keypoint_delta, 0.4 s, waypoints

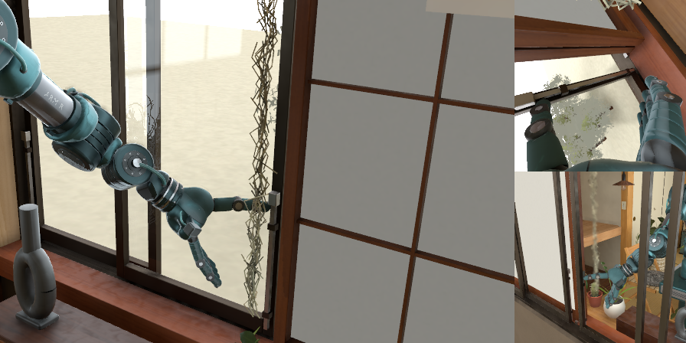R -17 482 995, 77 62 16, -60 79 -16, 126, tips 0 -87 138, 35 74 147, 12 74 147, -12 74 147, -35 74 147. Camera 1416, 2 32 95, 100 -5 0

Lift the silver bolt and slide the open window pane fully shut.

R545483513504521424481506474t500496498i500500500m500500500r500500500
